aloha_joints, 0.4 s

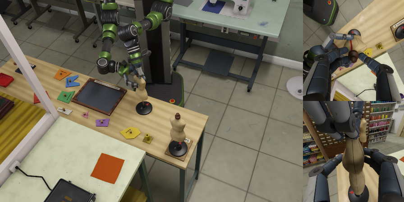R joints 2 23 58 83 -90 -3, 688 -26 240, 65 74 -17, 75 -66 0, 43, tips 0 -32 145, 12 28 146, -12 28 146. L joints -27 42 69 -30 -85 -133, 692 -24 304, -2 0 -100, 90 43 -2, 22, tips 0 20 144, 12 -21 147, -12 -16 144. Torso joints 816. Base. Camera 1709 183 1338, -62 -10 -78, -5 100 -8
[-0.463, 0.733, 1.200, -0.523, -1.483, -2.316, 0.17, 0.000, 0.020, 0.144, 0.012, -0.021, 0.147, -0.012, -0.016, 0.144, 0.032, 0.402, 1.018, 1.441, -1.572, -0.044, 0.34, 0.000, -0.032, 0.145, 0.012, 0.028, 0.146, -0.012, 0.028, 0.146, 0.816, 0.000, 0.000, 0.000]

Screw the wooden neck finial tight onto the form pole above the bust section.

[-0.480, 1.008, 0.675, -0.682, -1.902, -1.348, 0.16, 0.000, 0.019, 0.145, 0.012, -0.015, 0.146, -0.012, -0.021, 0.146, 0.032, 0.402, 1.015, 1.442, -1.573, -0.046, 0.22, 0.000, 0.003, 0.132, 0.012, 0.000, 0.135, -0.012, 0.002, 0.137, 0.816, 0.000, 0.000, 0.000]
